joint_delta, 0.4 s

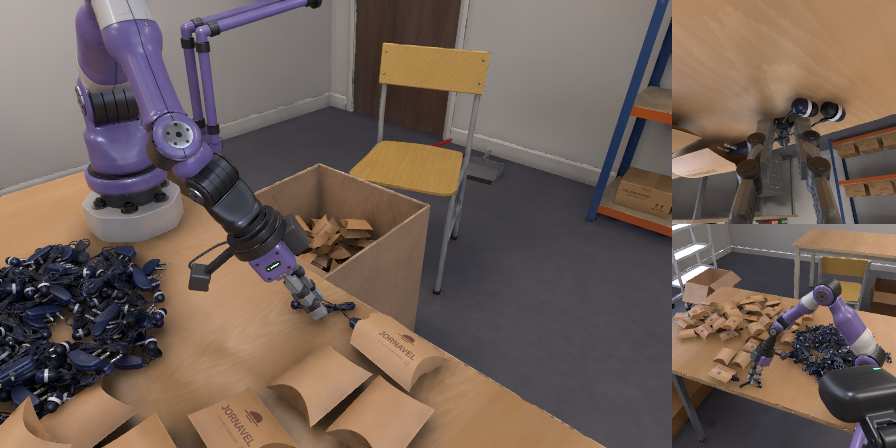R joints 12 36 108 -29 20 -52, 378 42 768, 30 41 -86, -81 59 0, 16. Camera 715 -288 1171, -58 63 -52, 73 68 1

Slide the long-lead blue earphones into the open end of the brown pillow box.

R415430611615366708484
